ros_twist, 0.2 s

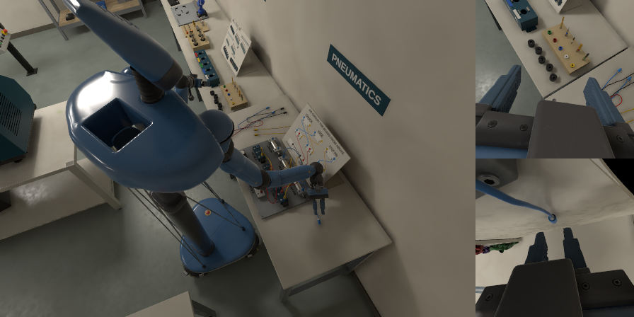R 331 -575 847, -62 -54 -57, 66 -75 0, 26. L 504 371 1137, 72 26 -64, 34 -94 0, 94. Base. Camera -265 -687 2134, 39 43 -82, 63 -77 -10

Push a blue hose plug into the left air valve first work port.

right_twist: {linear: {x: -0.064, y: -0.054, z: -0.068}, angular: {x: 0.00, y: 0.01, z: -0.02}}
right_gripper: {position: 0.022}
left_twist: {linear: {x: 0.000, y: 0.000, z: 0.000}, angular: {x: 0.00, y: 0.00, z: 0.00}}
left_gripper: {position: 0.094}
cmd_vel: {linear: {x: 0.000, y: 0.000}, angular: {z: 0.00}}
